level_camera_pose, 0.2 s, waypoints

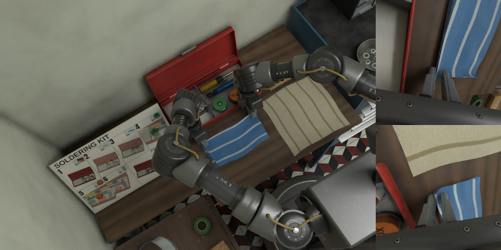R 73 1406 530, 11 94 -33, 47 -34 -81, 12. L -119 1405 419, 24 94 -25, 47 -34 -81, 12. Base. Camera 1428, -12 94 33, 99 13 0
R518852383511594467547466419012 L470851355524594475547466419012 B500500500

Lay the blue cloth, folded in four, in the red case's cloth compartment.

R517850385511594467547466419012 L469849357524594474547466419012 B500500499
